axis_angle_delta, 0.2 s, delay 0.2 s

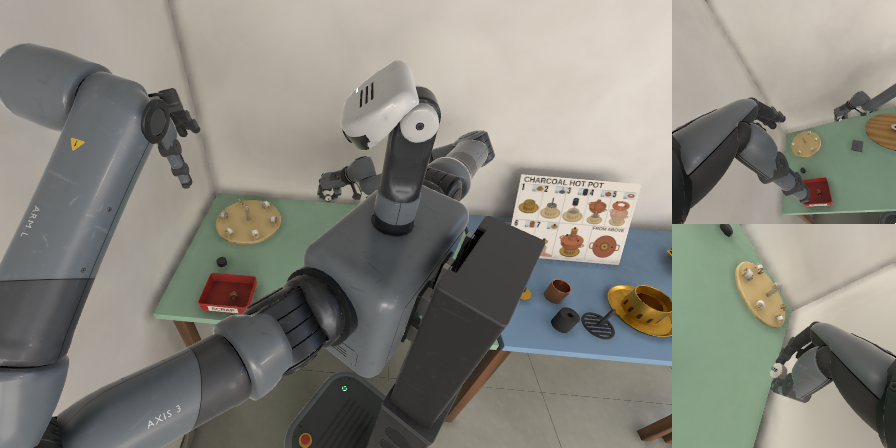R 514 -427 875, 27 -26 -93, 85 51 10, 10, tips 17 27 123, 25 62 125, 6 45 63, -14 43 56. L 360 148 1381, 0 -33 -94, -77 61 -21, 96, tips 17 13 122, 29 -106 123, 6 -107 125, -18 -107 121. Base. Camera -114 380 1678, 43 -60 -68, -78 -62 5

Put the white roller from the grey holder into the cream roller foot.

right position: 0.1 0.2 -0.1; rotation: -0.05 0.32 0.95 0.5; gripper: 0.0; thumb: 0.1 0.7 -0.2; index: -0.1 -0.8 -0.2; middle: 0.0 0.0 0.0; ring: 0.0 0.0 0.0
left position: 0.0 0.2 0.0; rotation: -0.63 0.75 -0.23 0.2; thumb: 0.0 0.0 0.0
base: 9.3 0.9 11.9
